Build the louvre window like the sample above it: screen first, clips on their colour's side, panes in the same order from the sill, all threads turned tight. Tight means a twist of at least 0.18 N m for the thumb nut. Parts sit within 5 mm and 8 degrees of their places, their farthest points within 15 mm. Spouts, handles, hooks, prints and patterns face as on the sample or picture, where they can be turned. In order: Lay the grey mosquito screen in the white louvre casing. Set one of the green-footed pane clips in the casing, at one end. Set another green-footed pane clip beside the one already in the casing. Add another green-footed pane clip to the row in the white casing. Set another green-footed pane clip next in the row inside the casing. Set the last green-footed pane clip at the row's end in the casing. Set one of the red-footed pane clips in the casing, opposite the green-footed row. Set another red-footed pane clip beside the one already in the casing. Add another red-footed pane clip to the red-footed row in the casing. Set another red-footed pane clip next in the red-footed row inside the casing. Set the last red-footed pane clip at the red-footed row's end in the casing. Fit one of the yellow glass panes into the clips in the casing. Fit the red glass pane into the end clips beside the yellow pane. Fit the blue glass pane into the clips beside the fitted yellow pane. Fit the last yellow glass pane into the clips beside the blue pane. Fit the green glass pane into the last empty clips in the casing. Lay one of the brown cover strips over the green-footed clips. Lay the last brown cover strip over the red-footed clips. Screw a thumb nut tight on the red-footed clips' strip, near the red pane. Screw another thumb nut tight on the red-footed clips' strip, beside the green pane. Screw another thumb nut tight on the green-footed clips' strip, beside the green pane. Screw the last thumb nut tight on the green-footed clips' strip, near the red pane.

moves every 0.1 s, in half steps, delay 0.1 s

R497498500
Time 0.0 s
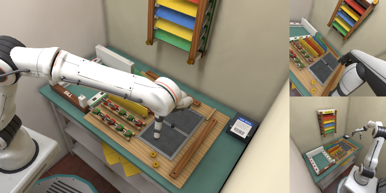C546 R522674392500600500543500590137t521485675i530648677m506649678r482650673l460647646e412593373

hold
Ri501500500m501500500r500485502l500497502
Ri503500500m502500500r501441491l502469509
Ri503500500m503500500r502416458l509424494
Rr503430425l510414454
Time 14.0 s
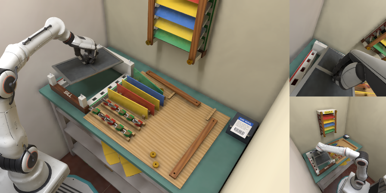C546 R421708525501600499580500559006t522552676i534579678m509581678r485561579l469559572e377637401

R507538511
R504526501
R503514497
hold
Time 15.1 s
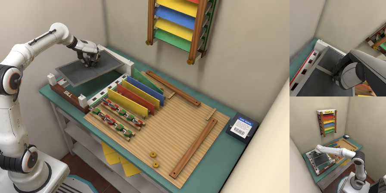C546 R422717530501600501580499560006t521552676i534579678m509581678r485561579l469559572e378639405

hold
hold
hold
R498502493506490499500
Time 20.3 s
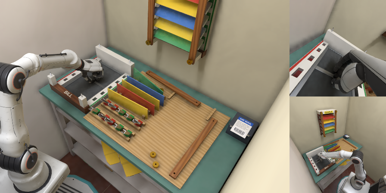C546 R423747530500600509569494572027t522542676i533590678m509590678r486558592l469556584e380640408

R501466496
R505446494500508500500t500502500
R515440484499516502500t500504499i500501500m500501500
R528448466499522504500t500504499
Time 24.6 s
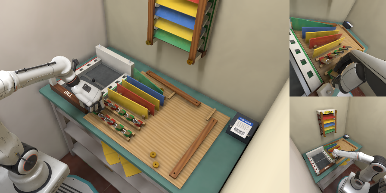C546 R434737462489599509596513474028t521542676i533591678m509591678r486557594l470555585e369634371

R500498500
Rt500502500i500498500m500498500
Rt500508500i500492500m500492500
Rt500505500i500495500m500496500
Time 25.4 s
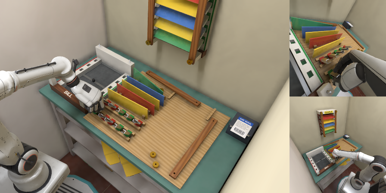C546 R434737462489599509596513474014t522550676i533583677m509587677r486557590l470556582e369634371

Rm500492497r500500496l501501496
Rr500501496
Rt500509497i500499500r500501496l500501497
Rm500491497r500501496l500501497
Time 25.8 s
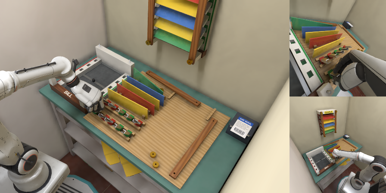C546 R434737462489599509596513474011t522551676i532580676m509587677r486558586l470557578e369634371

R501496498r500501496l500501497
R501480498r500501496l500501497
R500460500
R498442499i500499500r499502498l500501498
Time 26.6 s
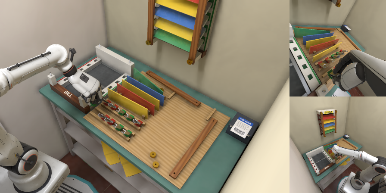C546 R434718464490599509596512474010t522552675i532579676m509587678r486560580l469559573e368635368

R514468578498500499500
R524484594500500497500
R532492600
R539496598
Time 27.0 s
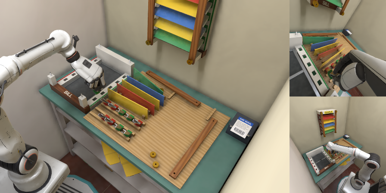C546 R437713481491599508596511473010t522552675i532579676m509587678r486560580l469559573e373634381

R544498598503500497500t498508498m499490496r500501499
R548502596
R550506594
R554508592503502497500
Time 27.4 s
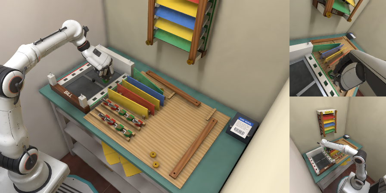C546 R448713505492599507596510473011t522551676i532579676m509586678r486561580l469559572e384640408

R555510588
R558516588504500495500
R559522583
R555528572
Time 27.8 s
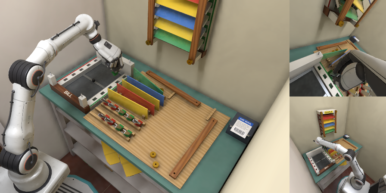C546 R458716522494600507596508473011t522551676i532579676m509586678r486561580l469559572e390648423

R547534556
R532540536
R519546521
R508536506
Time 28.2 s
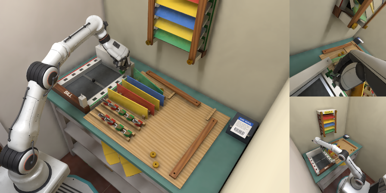C546 R466725534494600508596508473011t522551676i532579676m509586678r486561580l469559572e397661437

R503522500
R500510497
hold
R500498497501502498500
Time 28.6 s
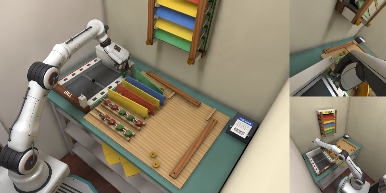C546 R467729535494599509596508473011t522551676i532579676m509586678r486561580l469559572e397662438

hold
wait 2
Rt498509497m500489496
hold
R500496497
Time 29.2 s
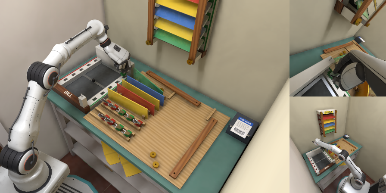C546 R467729535495599509596507472010t522551676i532579676m509586678r486561580l469559572e397662438

hold
hold
hold
R501504498497492495500
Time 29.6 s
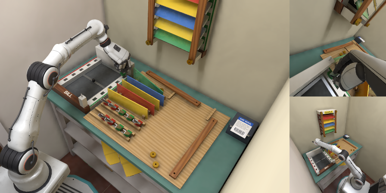C546 R467729535495599509596507472011t521551676i532579676m509586678r486561580l469559572e397662437

R501510498493488492500
R500510497495492493500
R501506496
R503502497
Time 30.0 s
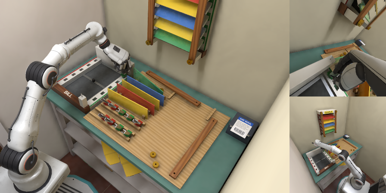C546 R468731534499600506597502478011t521551676i532579676m509586678r486561580l469559572e396661437

R503504497
R500508497
R498512499
R498516499
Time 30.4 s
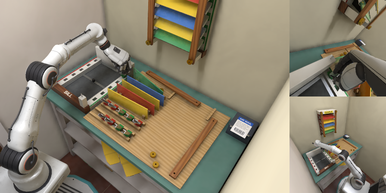C546 R468733534499600506597502477011t521551676i532579676m509586678r486561580l469559572e396661437

R500520497
R500512497
hold
hold
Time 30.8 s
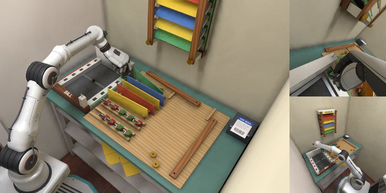C546 R468736534499600506597502477011t521551676i532579676m509586678r486561580l469559572e396661437

hold
Rt499507498m499492496
Rt500502499m500497499
Rt500499500i500501500m500501500
Rt500499500i500502500m500501500
Rt500499500i500503500m500502500
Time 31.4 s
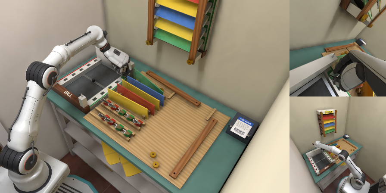C546 R468736534499600506597502477013t521549676i532579676m509588679r486561580l469559572e396661437

Rt500498500i500503500m500502500
Rt500497500i500503500m500503500
Rt500497500r500500501l500500501
Rt500497500i501504501m500501499r500500504l500500504
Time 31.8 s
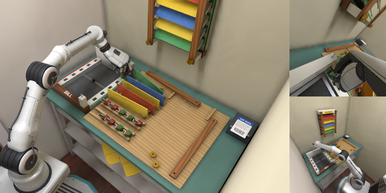C546 R468736534499600506597502477018t521547676i532582676m509590679r486561580l469559572e396661437

Rt500497501i501505502r500498505l500499505
Ri501505502m500499500r500497509l501497508
Rr500498506l501498505
Ri500502500r500501505
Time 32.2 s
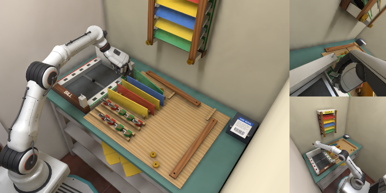C546 R468736534499600506597502477025t521544677i533588677m509591678r486559586l469558578e396661437

Rr500500503l500500502
Ri500501500r500500503l500500502
R498496499
R498478499r500499502l501499502
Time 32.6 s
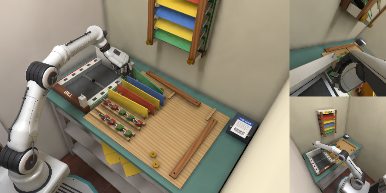C546 R468736534499600506597502477026t521543677i533590678m509590678r486558592l469557582e396661437

R501460496500498500500
R503454484500488500500
R503458471501480498500t500499500m500501500
R503468458503472497500
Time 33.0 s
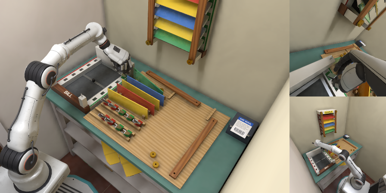C546 R468730533499600505598502481026t521543677i534590678m509590678r486557594l470556584e396659435

R503480451504466495500
R503484448504464495500
R503482448502466494500
R502480453501470496500
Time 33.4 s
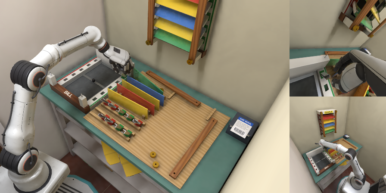C546 R469725523501600507600499506027t521542677i534590678m509591678r486557594l470556584e392647419

R501484460503478497500
R502490476501488498500
hold
hold
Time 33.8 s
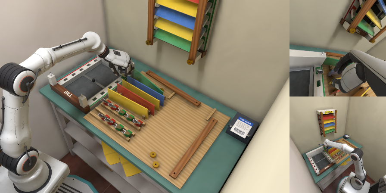C546 R470722515502600509597496523027t521542677i534590678m509591678r486557594l470556584e389641408

hold
R500496497 B499499500
B492494500
B480486500
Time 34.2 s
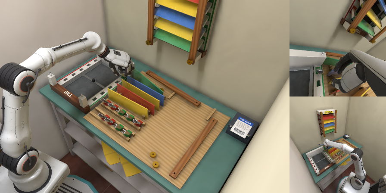C546 R470722515502600508597496523027t521542677i534590678m509591678r486557594l470556584e389641407

B469480500
B466478501
B474483501
B488492500
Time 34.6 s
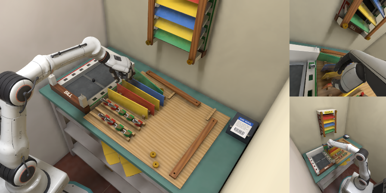C546 R472721501502600508597496523027t521542677i534590678m509591678r486557594l470556584e391641394

hold
hold
hold
hold
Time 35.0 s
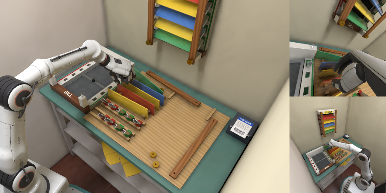C546 R472722499502600508597496523027t521542677i534590678m509591678r486557594l470556584e391641391

hold
hold
R502498476501488498500
R503498451501476496500
R504496438502470494500
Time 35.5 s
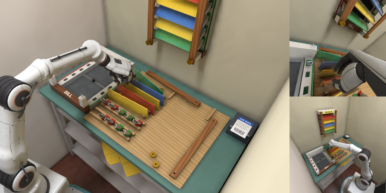C546 R472722497502600508596496527027t521542677i534590678m509591678r486557594l470556584e391640389

R504500438501466496500
R505500440501464496500
R505500443501464496500
R503498448501466496500
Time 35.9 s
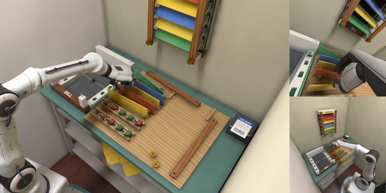C546 R474722484504599510586491551027t521542677i534590678m509591678r486557594l470556584e386636376

R502498456501468496500
R503498458499470494500
R503498461499472494500
R503500461501472496500
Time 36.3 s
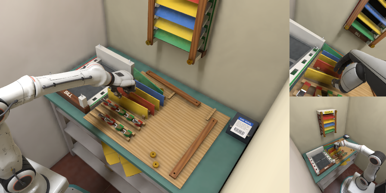C546 R474722474506599511570488570027t521542677i534590678m509591678r486557594l470556584e382635368

R502498463501472496500
R503500461498470496500
R503498458499468494500
R502498456499466494500
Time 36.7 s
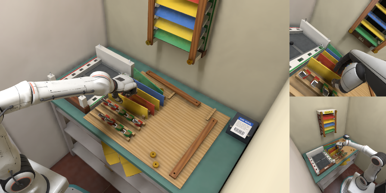C546 R476722465508599513550485585027t521542677i534590678m509591678r486557594l470556584e380634365

R502498456499464494500
R504498457498462493500
R504500454498462493500
R502500453498464493500
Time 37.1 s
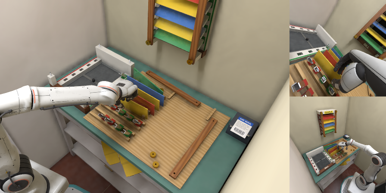C546 R476721456510598515527483595027t521542677i534590678m509591678r486557594l470556584e381634364

R503500451497464495500
R503500451497464495500
R503500451495464493500
R505500450495464493500
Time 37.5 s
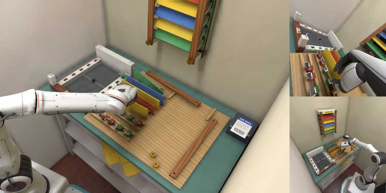C546 R478721445513598518496483598027t521542677i534590678m509591678r486557594l470556584e385635365

R504500447495462493500
R504502444495462493500
R503502443494466495500
R504504438494466495500
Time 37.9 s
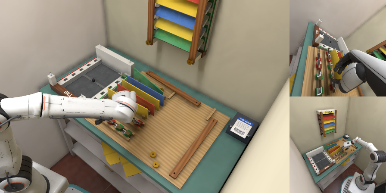C546 R479721433515597520467486593027t521542677i534590678m509591678r486557594l470556584e390635365

R505510450494472495500
R503522464494482498500
R501528480494490501500
R499524492
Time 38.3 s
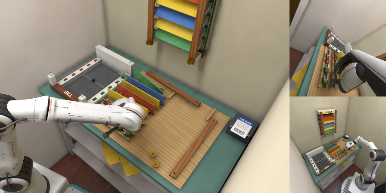C546 R480723424516597521452489587027t521542677i534590678m509591678r486557594l470556584e394636365

R497516497497498500500
hold
hold
R500498500
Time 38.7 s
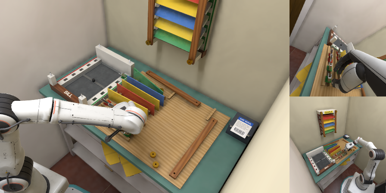C546 R480727423515597519450490586027t521542677i534590678m509591678r486557594l470556584e395637365

hold
hold
R499500502
hold
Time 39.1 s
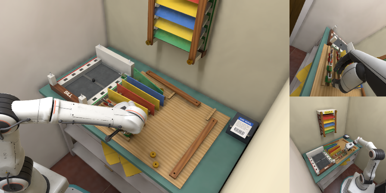C546 R480727423515597519450491586027t521542677i534590678m509591678r486557594l470556584e395637365

R499498502
hold
hold
R499514502
R499528502500502500500
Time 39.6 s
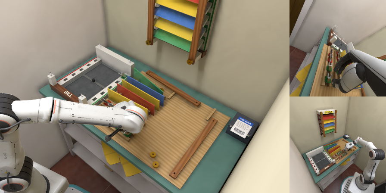C546 R480728424515597519450491586027t521542677i534590678m509591678r486557594l470556584e396637365

R499536502
R497534500
R498526499
R498516499
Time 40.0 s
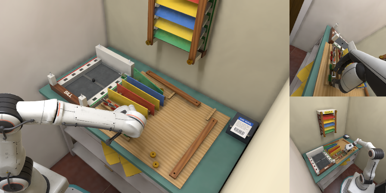C546 R480735424515597519451491586027t521542677i534590678m509591678r486557594l470556584e397637366

R498508499
hold
hold
Rt500504500i500498501m500496500
Rt500509500i500493501m500491500
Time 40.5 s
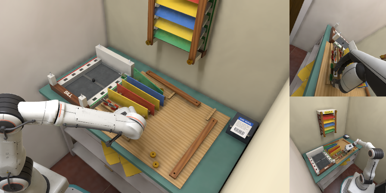C546 R480737424515597519451491586027t521542677i534590678m509591678r486557594l470556584e398637366

Rt500502500i500498500m500499500
Rt501506499i500496499m500497499r500500499l500500499
Rt501511497i499495498m499495498r500500496l501501496
Rt502517496i499492498m499491497
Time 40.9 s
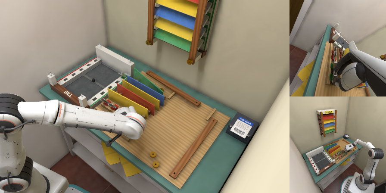C546 R480737424515597519451491586017t521548677i534586678m509586678r486557593l470556584e398637366

Rt501514496i499491497r500500496l501501496
Ri498490497m500496499r500500496l501501497
Rt502511497i498488497r500500496l501501497
Rr500501496l500501497
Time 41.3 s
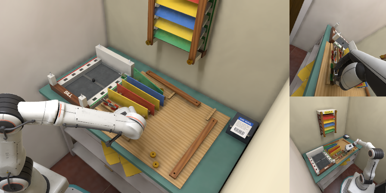C546 R480736424515597519451491586008t520553676i534587679m508577675r486557587l470557578e398637366

Rr499501496l500501497
R499496502
R499480502t503511496r499501496l500501497
R499458502
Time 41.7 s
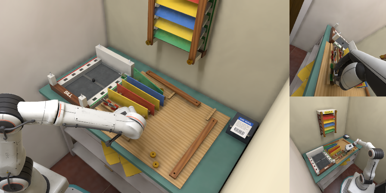C546 R480736424515597519451491586008t520552676i535586679m508577675r486558583l470558575e398637366

R498442506
R496432517t504511497i497488496r500502498l500500499
R491428539502500501500
R486428561
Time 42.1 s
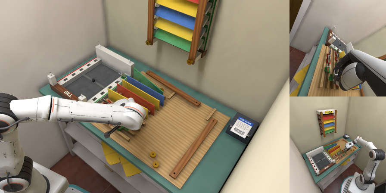C546 R479722427515597519451491586008t520552676i534586679m508577675r486560580l469559573e394636365

R483438579
R479448589503498500500
R477456595
R478466598504500501500
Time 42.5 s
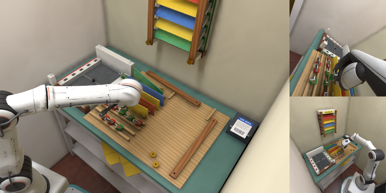C546 R474709447514597520450490586008t520552676i534586679m508577675r486560580l469559573e393636368

R478474600
R478482600506500499500
R477488602
R478496600506500499500
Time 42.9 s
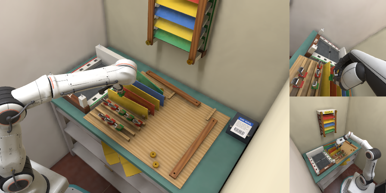C546 R470704467513597521450489586008t520552676i534586679m508577675r486560580l469559572e395637373

R477502602
R477506602507498501500
R478514600
R481522600
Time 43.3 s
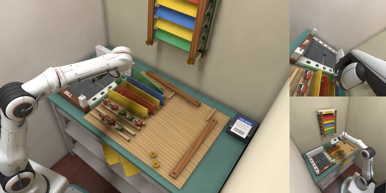C546 R465705490512597522449487585008t520552676i534586679m508577675r486560580l469559572e399640381

R479532596506500499500
R480542592t505511497r500501499
R483554579506500499500
R487564564
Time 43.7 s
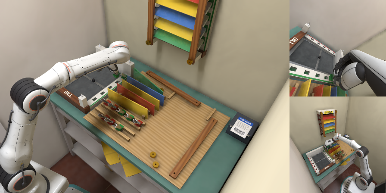C546 R460713511512597523449486585008t521552676i534586679m508577675r486561579l469559572e404645392

R493564538
R496560517
R500544503
R501526498
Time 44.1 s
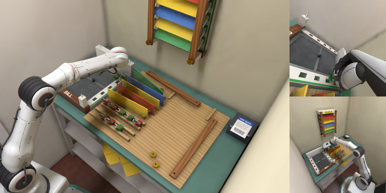C546 R458727519512596525449485585009t521552676i534586679m508577675r486561579l469559572e407650400

R501510496503500500500
hold
hold
hold
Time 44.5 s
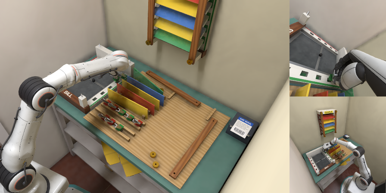C546 R458729519512596526449484585009t521552676i534586679m508577675r486561579l469559572e407650399

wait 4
R500498497
hold
hold
hold
R501506498502502501500
R504514498500504503500t504511497i498487495
R506514499
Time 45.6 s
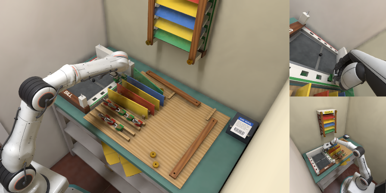C546 R458730519511596526450483585009t521552676i534586679m508577675r486561579l469559572e407650399

R503506503502502501500
R500502503
R500504503501500498500
R500508500
